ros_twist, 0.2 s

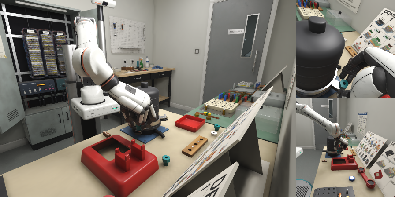R 660 -35 90, -21 18 -96, 69 72 -1, 27, tips 21 44 176, 34 92 178, 9 92 178, -14 57 84, -31 58 76. Base. Camera 1123 -361 361, -74 61 -29, 63 77 1

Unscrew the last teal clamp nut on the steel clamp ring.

twist: {linear: {x: -0.003, y: 0.001, z: -0.001}, angular: {x: -0.03, y: -0.03, z: -1.73}}
gripper: {position: 0.024}
thumb: {thumb_x: -0.001, thumb_y: 0.019, thumb_z: 0.000}
index: {index_x: 0.000, index_y: -0.014, index_z: 0.000}
middle: {middle_x: 0.000, middle_y: -0.013, middle_z: 0.000}
ring: {ring_x: 0.001, ring_y: 0.000, ring_z: 0.050}
little: {little_x: 0.003, little_y: -0.014, little_z: 0.047}
cmd_vel: {linear: {x: 0.000, y: 0.000}, angular: {z: 0.00}}
